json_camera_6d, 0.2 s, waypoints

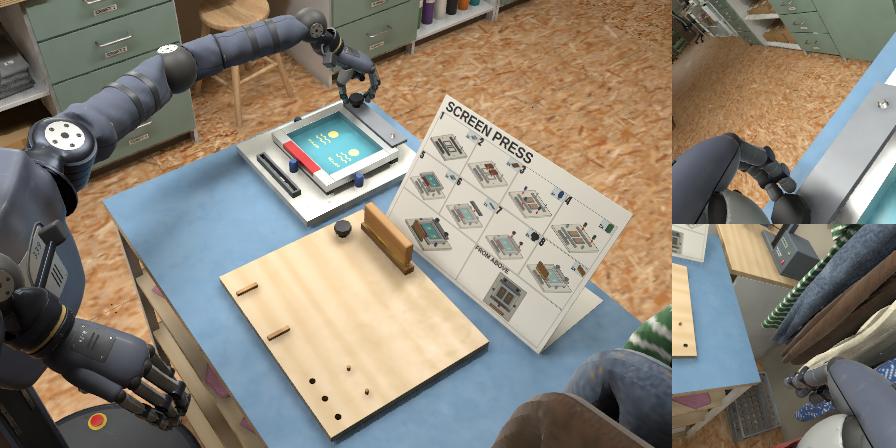R -238 198 824, 0 69 72, 99 11 -10, 96, tips 15 -12 123, 21 106 124, 4 106 125, -13 107 122, -28 104 102. L 50 -299 1649, 0 69 72, -97 17 -16, 35, tips 16 -21 125, 23 -71 125, 7 -71 125, -10 -41 56, -22 -42 51. Base. Camera 1933, 0 -69 -72
{"right": {"position": [-0.238, 0.198, 0.824], "rotation": [0.152, -0.715, 0.682, 0.988, 0.112, -0.102], "gripper": 0.096, "thumb": [0.015, -0.012, 0.123], "index": [0.021, 0.106, 0.124], "middle": [0.004, 0.106, 0.125], "ring": [-0.013, 0.107, 0.122], "little": [-0.028, 0.104, 0.102]}, "left": {"position": [0.050, -0.299, 1.649], "rotation": [0.237, 0.705, -0.669, -0.972, 0.171, -0.164], "gripper": 0.035, "thumb": [0.016, -0.021, 0.125], "index": [0.023, -0.071, 0.125], "middle": [0.007, -0.071, 0.125], "ring": [-0.010, -0.041, 0.056], "little": [-0.022, -0.042, 0.051]}, "base": [0.000, 0.000, 0.000]}

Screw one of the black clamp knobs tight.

{"right": {"position": [-0.238, 0.198, 0.824], "rotation": [0.152, -0.716, 0.682, 0.988, 0.112, -0.103], "gripper": 0.096, "thumb": [0.015, -0.012, 0.123], "index": [0.021, 0.106, 0.124], "middle": [0.004, 0.106, 0.125], "ring": [-0.013, 0.107, 0.122], "little": [-0.028, 0.104, 0.102]}, "left": {"position": [0.050, -0.298, 1.649], "rotation": [0.533, 0.614, -0.582, -0.846, 0.385, -0.368], "gripper": 0.039, "thumb": [0.017, -0.019, 0.125], "index": [0.024, -0.073, 0.125], "middle": [0.007, -0.074, 0.125], "ring": [-0.010, -0.041, 0.057], "little": [-0.022, -0.041, 0.052]}, "base": [0.000, 0.000, 0.000]}
